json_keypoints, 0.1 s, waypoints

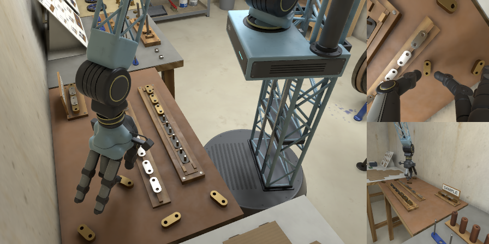R 539 462 63, 1 2 -100, 53 85 2, 30, tips 0 -28 176, 30 125 157, 0 25 178, -30 124 158. Camera 404 949 672, -4 -74 -67, -100 6 -1
{"arm": {"points": [538.0, 460.0, 183.2, 526.2, 440.9, 62.8, 552.7, 483.0, 63.8], "thumb": [0.0, -27.6, 175.7], "index": [30.3, 124.6, 157.0], "middle": [0.0, 25.4, 178.4], "ring": [-30.3, 124.1, 157.6]}}

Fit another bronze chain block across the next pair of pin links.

{"arm": {"points": [538.8, 458.5, 158.0, 527.0, 439.3, 37.5, 553.7, 481.8, 38.5], "thumb": [0.0, -28.4, 175.8], "index": [30.3, 124.8, 157.4], "middle": [0.0, 25.5, 178.4], "ring": [-30.3, 124.7, 157.3]}}
